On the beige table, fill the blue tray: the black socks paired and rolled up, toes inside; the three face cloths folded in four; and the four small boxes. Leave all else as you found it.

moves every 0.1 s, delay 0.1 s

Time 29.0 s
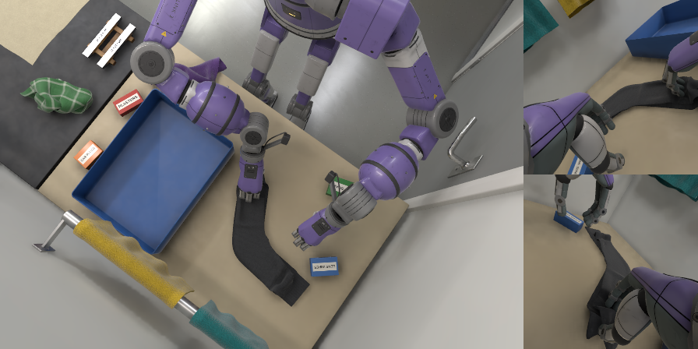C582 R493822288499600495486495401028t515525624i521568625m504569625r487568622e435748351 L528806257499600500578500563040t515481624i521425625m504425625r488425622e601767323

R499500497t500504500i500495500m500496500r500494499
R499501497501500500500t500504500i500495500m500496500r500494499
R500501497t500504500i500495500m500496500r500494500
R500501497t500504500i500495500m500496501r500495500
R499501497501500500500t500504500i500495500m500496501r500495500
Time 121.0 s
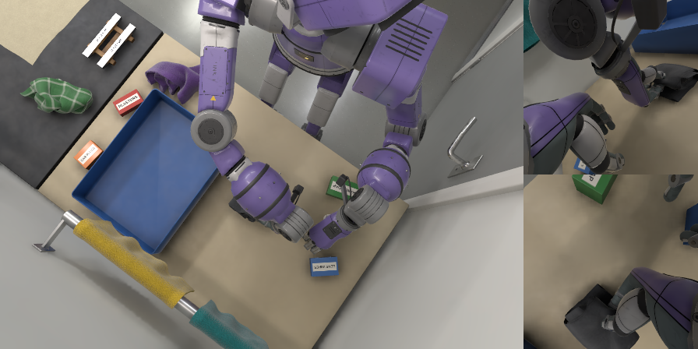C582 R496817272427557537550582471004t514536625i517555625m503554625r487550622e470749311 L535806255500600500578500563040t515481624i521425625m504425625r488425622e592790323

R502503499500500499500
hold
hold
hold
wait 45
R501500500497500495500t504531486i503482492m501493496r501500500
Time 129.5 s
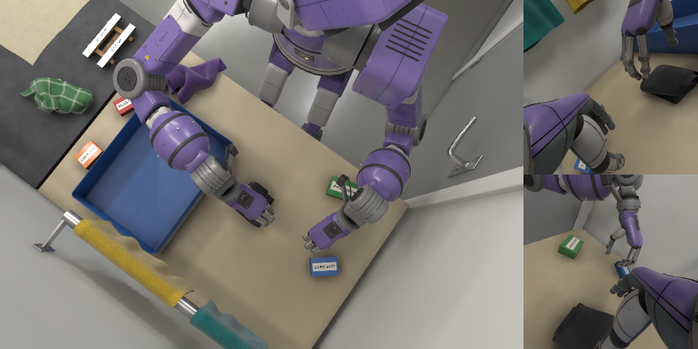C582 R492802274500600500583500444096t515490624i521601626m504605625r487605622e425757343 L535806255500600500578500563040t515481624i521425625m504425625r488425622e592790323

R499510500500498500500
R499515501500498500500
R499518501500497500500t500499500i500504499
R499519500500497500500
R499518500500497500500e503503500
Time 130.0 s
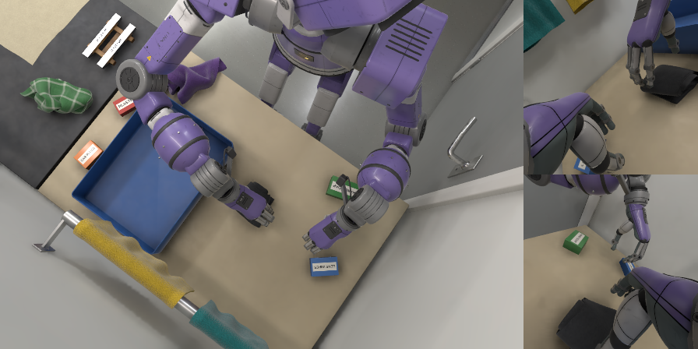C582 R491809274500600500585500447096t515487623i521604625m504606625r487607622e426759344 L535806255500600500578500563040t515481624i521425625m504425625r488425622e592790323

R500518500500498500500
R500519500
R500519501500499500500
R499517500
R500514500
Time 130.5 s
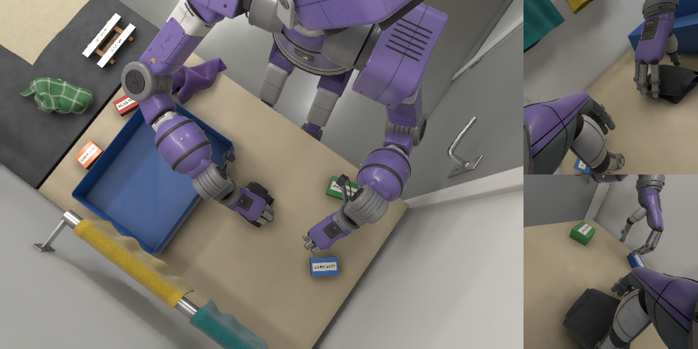C582 R491819274500600501587500450096t515488623i521606624m504606625r487607622e428762344 L535806255500600500578500563040t515481624i521425625m504425625r488425622e592790323

R500510500t500503501i500494501m500497500r500497500
Rt500508501i500489501m500491500r500492500
R500501500t500511501i500486501m500488500r500488500
R500500500500501500500t500511500i500488500m500488500r500489500
Rt500512500i500488500m500488500r500489500
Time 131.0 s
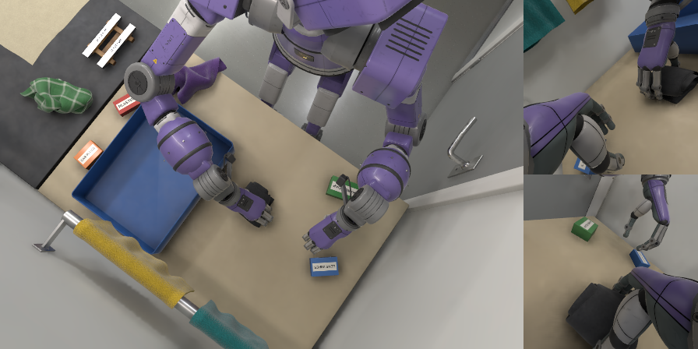C582 R491822274500600501587500450083t515497624i521593626m504596625r487597622e429764345 L535806255500600500578500563040t515481624i521425625m504425625r488425622e592790323

Rt500513500i500489500m500488500r500488500
Rt500514500i500488500m500488500r500488500
Rt500512500i500489500m500488500r500488500
Rt500511500i500495500m500490500r500489500
R500500500500501500500t500503500i500496500m500495500r500495500
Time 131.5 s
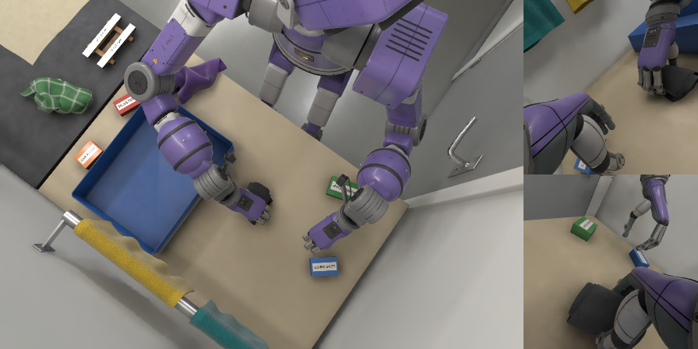C582 R491822274500600501586500449047t515514624i521575626m504578625r487579622e429764345 L535806255500600500578500563040t515481624i521425625m504425625r488425622e592790323

Rt500503500m500497500r500496500
Rt500503500
Rt500510499i500494499m500497500r500493500
Rt501521495i500487497m500493498
Rt502522495i500486497m500492498r500494500
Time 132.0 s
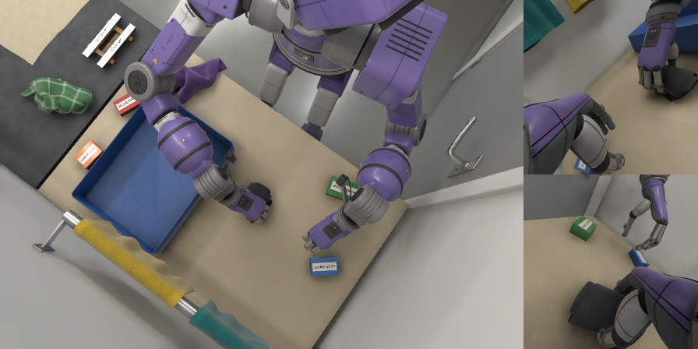C582 R491822274500600501586500449035t515522624i521571625m504573625r487571622e429764345 L535806255500600500578500563040t515481624i521425625m504425625r488425622e592790323

R500500500500501500500t501513497i500491498m500494499r500495500
Rt500503500i500497500r500494500
Rt499499501
Rt499498501i500498501m500499501r500496499
Rt500499501m500499501r500496499
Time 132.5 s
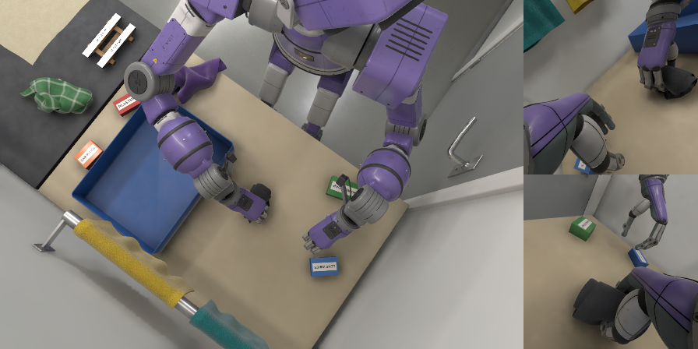C582 R491822274500600501585500448022t515529623i521565625m504567624r487564622e429764345 L535806255500600500578500563040t515481624i521425625m504425625r488425622e592790323

Rt500499500i500499500
R500500500500501500500i500498500m500498500r500496500
hold
Rt500501500i500499500
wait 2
R499491501t499501500
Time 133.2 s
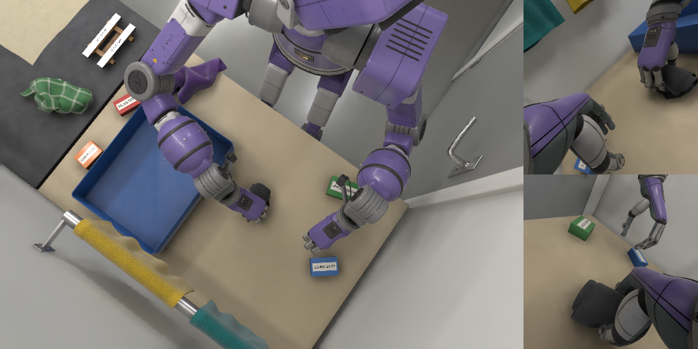C582 R491822274500600501585500447025t516525624i521564625m504565625r487561622e429764345 L535806255500600500578500563040t515481624i521425625m504425625r488425622e592790323

R498480502501501501500
R497471503501501502500
R497465503501500502500
R497461503502500503500
R496462504502501503500
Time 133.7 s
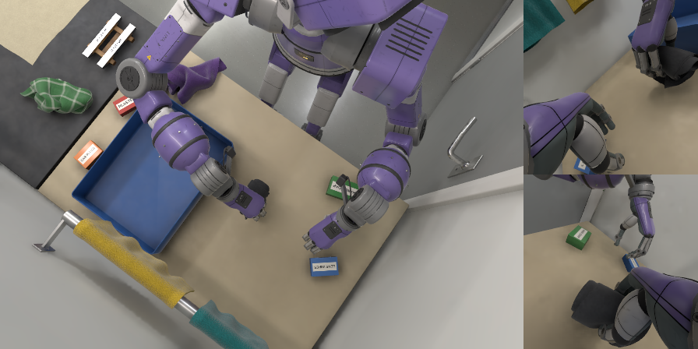C582 R490811275498600502584503446025t515524624i521564625m504565625r487560622e425760345 L535806255500600500578500563040t515481624i521425625m504425625r488425622e592790323

R493463507502501503500e489479497
R489466510502500502500e487479500
R484473515502500502500
R478481520502501503500
R473489522502501503500
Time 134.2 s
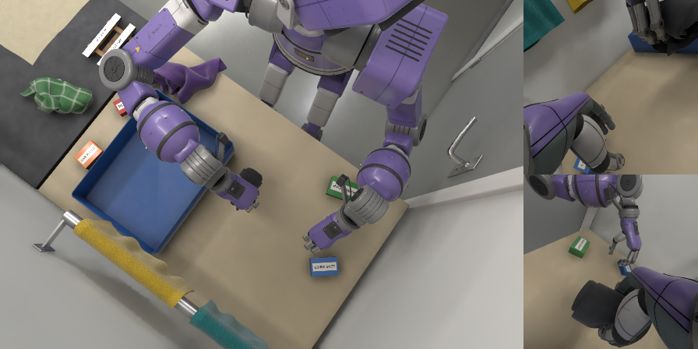C582 R483791282492600505583509446025t515524624i521564625m504565625r487560622e419750345 L535806255500600500578500563040t515481624i521425625m504425625r488425622e592790323

R471496524502501502500
R471499525502500502500
R472500524502500502500
R471500524502501502500
R471500525502501502500
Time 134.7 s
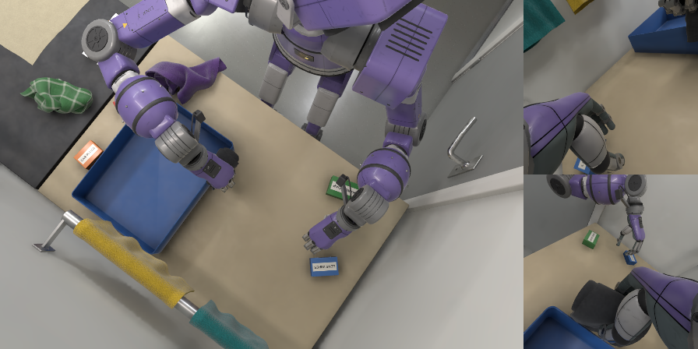C582 R468789295488599508582514445025t515524624i521564625m504565625r487560622e410745360 L535806255500600500578500563040t515481624i521425625m504425625r488425622e592790323

R471500525502500503500
R472500524502500502500
R471500524502501502500
R471500524502501502500
R471500524502500502500
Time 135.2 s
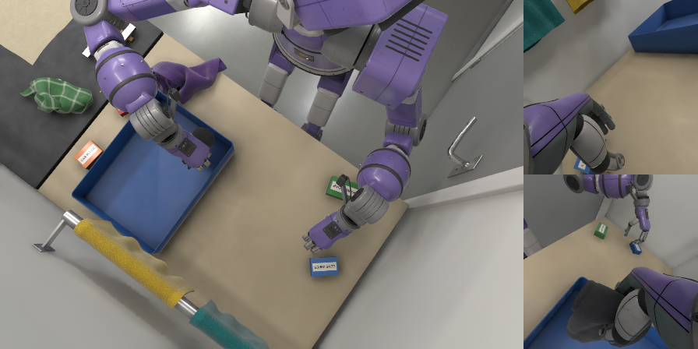C582 R452789308484598511581519444025t515524624i521564625m504565625r487560622e405740377 L535806255500600500578500563040t515481624i521425625m504425625r488425622e592790323

R471501525502500503500
R472502524502501503500
R472505524502501503500
R472509523502501503500
R474512522503501503500
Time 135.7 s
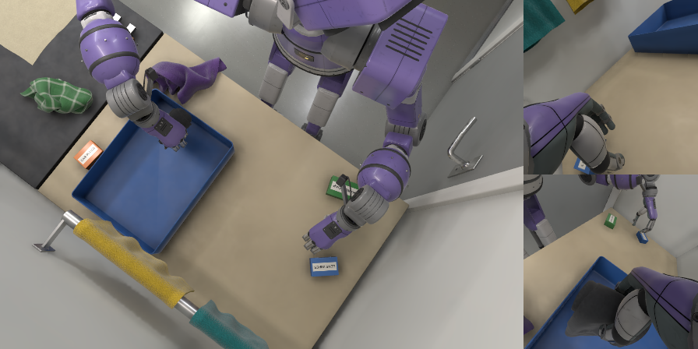C582 R436791321480597514579525444025t515524624i521564625m504565625r487560622e404732394 L535806255500600500578500563040t515481624i521425625m504425625r488425622e592790323

R474517521503501503500
R477522519503501503500
R483528514502501503500
R489532509502500503500
R495527504
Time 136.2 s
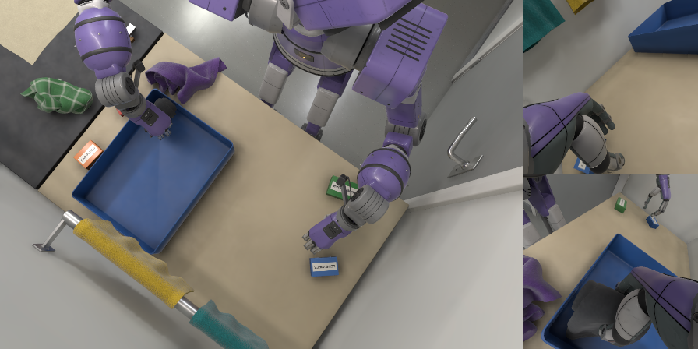C582 R424802331475595519577531444025t515524624i521564625m504565625r487560622e405729403 L535806255500600500578500563040t515481624i521425625m504425625r488425622e592790323

R499519501
R500509500
hold
hold
hold
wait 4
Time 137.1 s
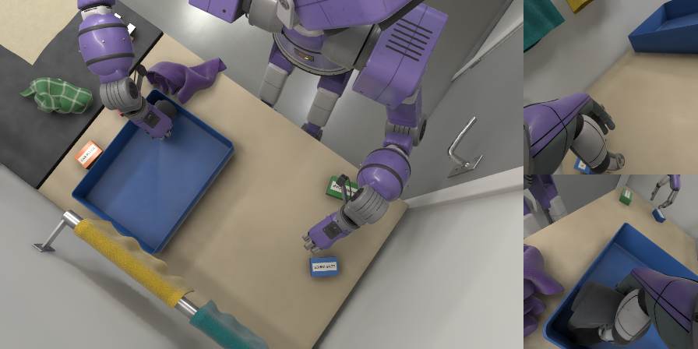C582 R423809332474595519577533445025t515524624i521564625m504565625r487560622e405731402 L535806255500600500578500563040t515481624i521425625m504425625r488425622e592790323

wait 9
R502496498497500497500
R505493496495500493500
R508491494493500490500
R510489492491500487500
R511488492490500486500
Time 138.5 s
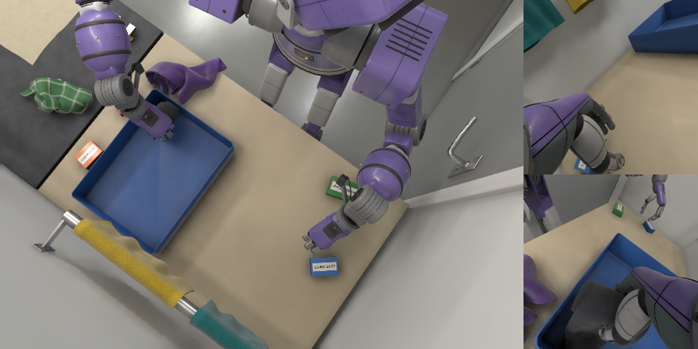C582 R427806329485598511580519443025t515524624i521564625m504565625r487560622e405730404 L535806255500600500578500563040t515481624i521425625m504425625r488425622e592790323

R512490491490500487500
R514494489491501488500
R515498488492501488500
R516501488492500489500
R516503489492500490500e499505493
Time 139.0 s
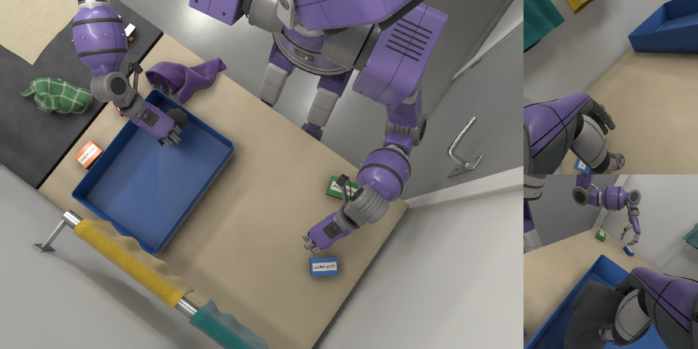C582 R435803323508599494580490441025t515524624i521564625m504565625r487560622e406729405 L535806255500600500578500563040t515481624i521425625m504425625r488425622e592790323

R515507490493500491500e499507493
R510510492495500493500
R504516499
R496518504500500501500
R490515508503500504500
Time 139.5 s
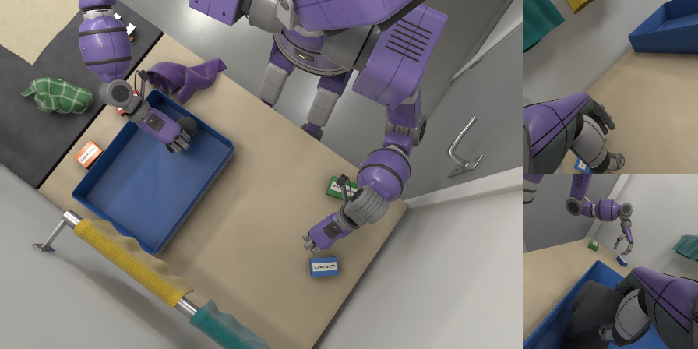C582 R440808320520597486578476443025t515525624i521564625m504565625r487560622e406733403 L535806255500600500578500563040t515481624i521425625m504425625r488425622e592791323

R488511510505500506500
R489506509504500506500
R492504507503500504500
hold
R499501501501500501500
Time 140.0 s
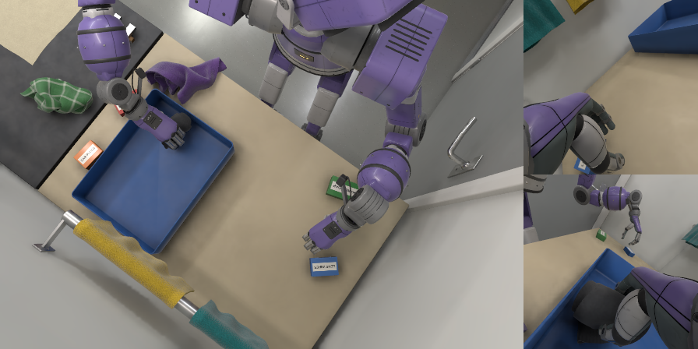C582 R435813324512599492580486442025t515525624i521564625m504565625r487560622e406733403 L535806255500600500578500563040t515481624i521425625m504425625r488425622e592791323

hold
hold
R503495497497501497500
R506490495494503493500
R509487493491504489500
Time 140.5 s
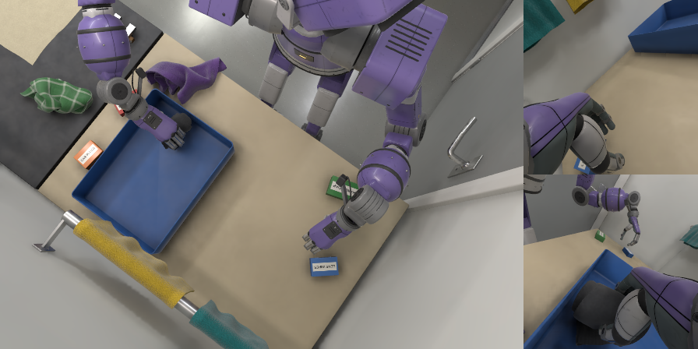C582 R436812323514598489579482441025t515525624i521564625m504565625r487560622e406733403 L535806255500600500578500563040t515481624i521425625m504425625r488425622e592791323

R512485491489504487500
R513486490489505486500
R512488491489506487500
R511493492490505489500
R511498493492504491500e504513503
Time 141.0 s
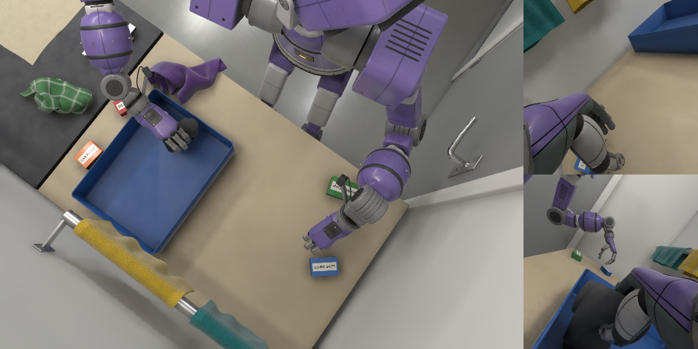C582 R443804318534589469566454441025t515525624i521564625m504565625r487560622e407733406 L535806255500600500578500563040t515481624i521425625m504425625r488425622e592791323

R510500493492504491500e508522506
R508500495493504493500e509521509
R506500496495503495500e508517508
R503500498497502497500e505511504
hold
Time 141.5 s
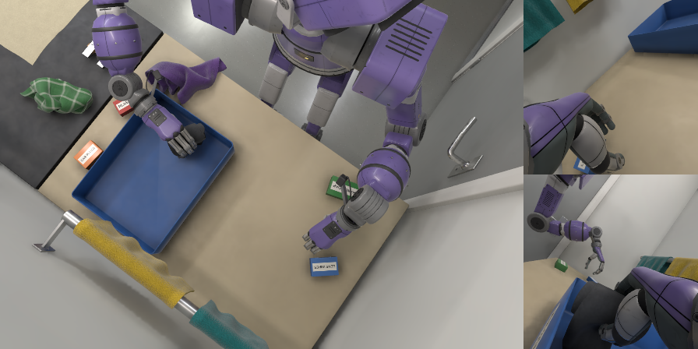C582 R447803314542579456555439443025t515525624i521564625m504565625r487560622e410742409 L535806255500600500578500563040t515481624i521425625m504425625r488425622e592790323

hold
hold
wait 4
R502497499
R503493498
R504489497e501498503
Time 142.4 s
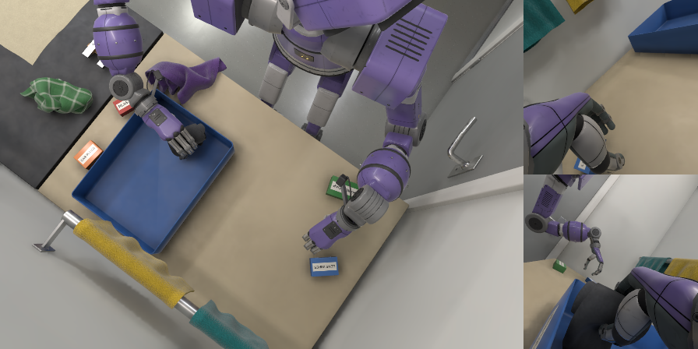C582 R448803314543579456555439443025t515525624i521564625m504565625r487560622e410743410 L535806255500600500578500563040t515481624i521425625m504425625r488425622e592790323

R504486497e502500504
R505486497e501499504
R505486497e500498502
R504489497e500499502
R502493498e501501501
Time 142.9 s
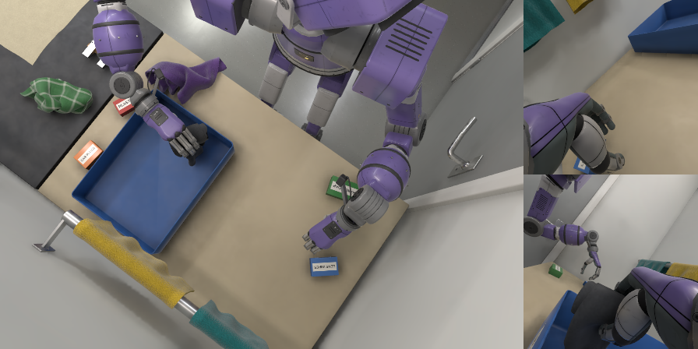C582 R450796313543579456555439443025t515525624i521564625m504565625r487560622e411742411 L535806255500600500578500563040t515481624i521425625m504425625r488425622e592790323

hold
R500498500
hold
hold
hold
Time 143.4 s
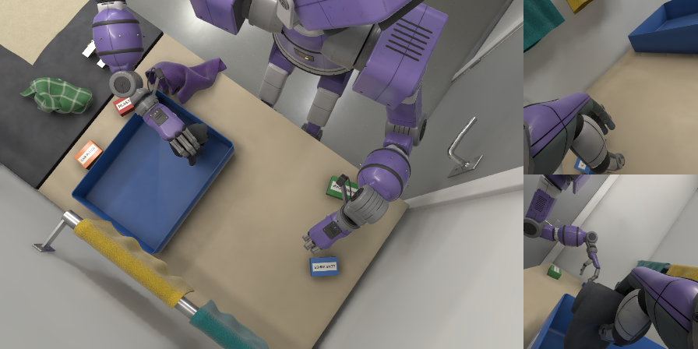C582 R450794312543579456555439443025t515525624i521564625m504565625r487560622e411742412 L535806255500600500578500563040t515481624i521425625m504425625r488425622e592790323

hold
hold
hold
hold
hold
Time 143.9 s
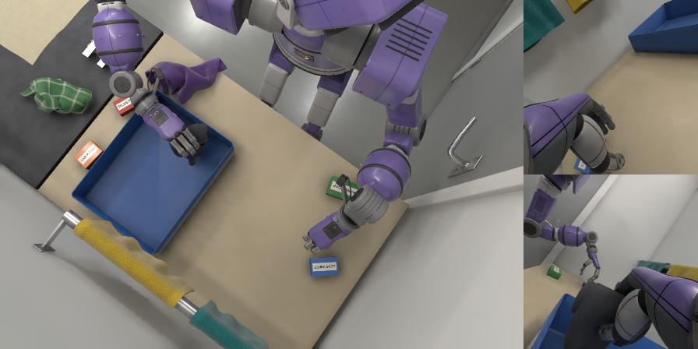C582 R450794312543579456555439443025t515525624i521564625m504565625r487560622e411742412 L535806255500600500578500563040t515481624i521425625m504425625r488425622e592790323

hold
hold
hold
R497503502
R494506505
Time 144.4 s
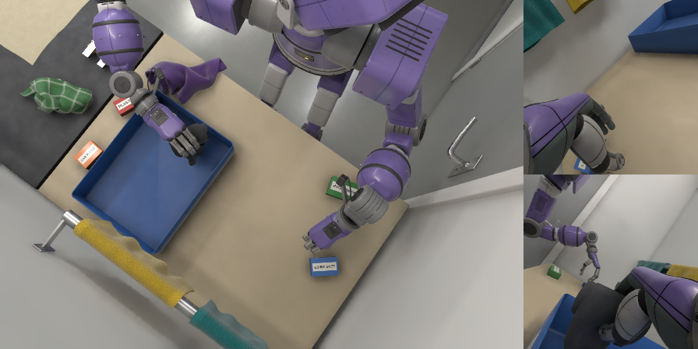C582 R450794312543579456555439443025t515525624i521564625m504565625r487560622e411742412 L535806255500600500578500563040t515481624i521425625m504425625r488425622e592790323

R491509507501500500500e504505505
R489511508e506508507
R489512509501500501500e506508506
R489512509502500502500e505507506
R489512509503499503500e504505505
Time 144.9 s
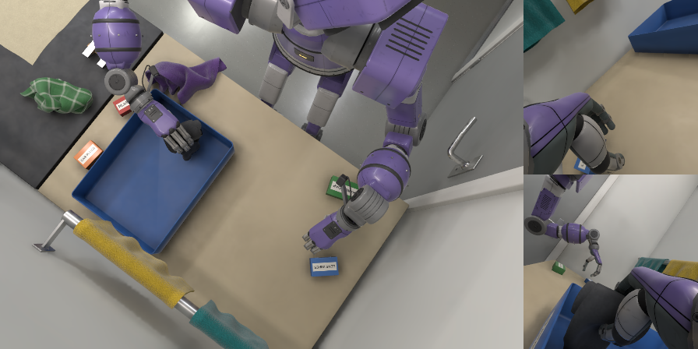C582 R445799316542580457555439443025t515525624i521564625m504565625r487560622e413744414 L535806255500600500578500563040t515481624i521425625m504425625r488425622e592790323

R488512509503499504500e503504503
R488511508504499504500e502502502
R489512508505499505500e499498500
R489511508506498506500
R489510508507498507500
